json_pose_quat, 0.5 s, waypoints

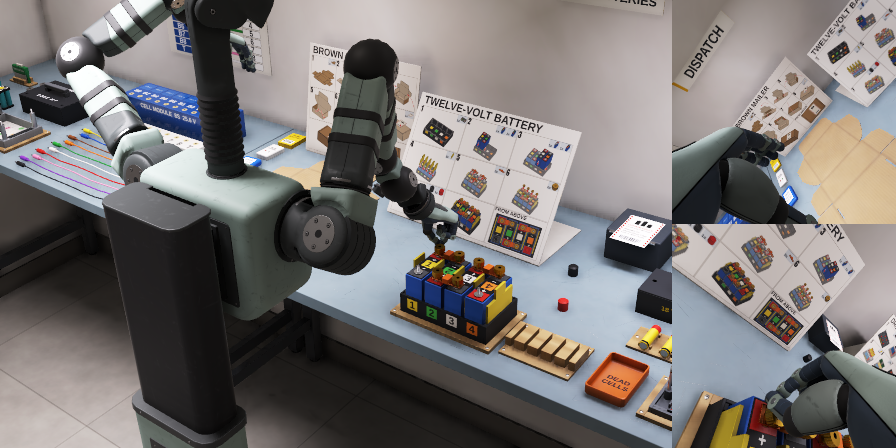R 468 -145 121, 2 0 -100, 91 -41 1, 0, tips 20 42 99, 16 45 104, 5 38 53, -8 36 47. L 435 361 400, 0 0 -100, -100 0 0, 81, tips 13 10 103, 18 -89 104, 3 -89 105, -11 -90 102. Base. Camera -854 -1015 1087, 66 57 -50, 63 -78 -6
{"right": {"position": [0.468, -0.145, 0.121], "rotation": [0.002, 0.839, 0.544, 0.008], "gripper": 0.000, "thumb": [0.020, 0.042, 0.099], "index": [0.016, 0.045, 0.104], "middle": [0.005, 0.038, 0.053], "ring": [-0.008, 0.036, 0.047]}, "left": {"position": [0.435, 0.361, 0.400], "rotation": [0.002, 0.707, -0.707, 0.000], "gripper": 0.081, "thumb": [0.013, 0.010, 0.103], "index": [0.018, -0.089, 0.104], "middle": [0.003, -0.089, 0.105], "ring": [-0.011, -0.090, 0.102]}, "base": [0.000, 0.000, 0.000]}

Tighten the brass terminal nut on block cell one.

{"right": {"position": [0.463, -0.150, 0.121], "rotation": [0.001, 0.840, 0.543, 0.002], "gripper": 0.024, "thumb": [0.009, 0.012, 0.104], "index": [0.012, 0.062, 0.105], "middle": [0.005, 0.036, 0.062], "ring": [-0.008, 0.034, 0.056]}, "left": {"position": [0.434, 0.359, 0.401], "rotation": [0.001, 0.707, -0.707, 0.000]}, "base": [0.000, 0.000, -0.001]}
